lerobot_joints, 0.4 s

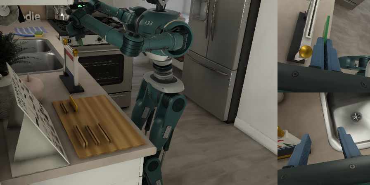R joints 116 105 -94 133 -105 67 31, 405 -416 277, 75 -1 -67, -2 -100 0, 50. L joints 93 23 -77 86 -57 66 -24, 455 -70 297, -16 -73 -66, -97 1 23, 3. Torso joints 476. Base. Camera 880 1464 696, -42 -81 -40, -90 44 6
{"right_j1.pos": 115.6, "right_j2.pos": 105.3, "right_j3.pos": -94.3, "right_j4.pos": 132.6, "right_j5.pos": -104.6, "right_j6.pos": 67.2, "right_j7.pos": 30.9, "right_grip.pos": 45, "left_j1.pos": 93.0, "left_j2.pos": 23.3, "left_j3.pos": -77.2, "left_j4.pos": 86.4, "left_j5.pos": -57.2, "left_j6.pos": 66.3, "left_j7.pos": -23.7, "left_grip.pos": 3, "t1.pos": 476.2, "forward.pos": 0.0, "left.pos": 0.0, "turn_left.pos": 0.0}

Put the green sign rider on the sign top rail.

{"right_j1.pos": 115.6, "right_j2.pos": 105.3, "right_j3.pos": -94.3, "right_j4.pos": 132.6, "right_j5.pos": -104.5, "right_j6.pos": 67.2, "right_j7.pos": 30.9, "right_grip.pos": 45, "left_j1.pos": 92.9, "left_j2.pos": 5.0, "left_j3.pos": -78.9, "left_j4.pos": 68.3, "left_j5.pos": -58.0, "left_j6.pos": 65.8, "left_j7.pos": -23.3, "left_grip.pos": 0, "t1.pos": 476.4, "forward.pos": 0.0, "left.pos": 0.0, "turn_left.pos": 0.0}
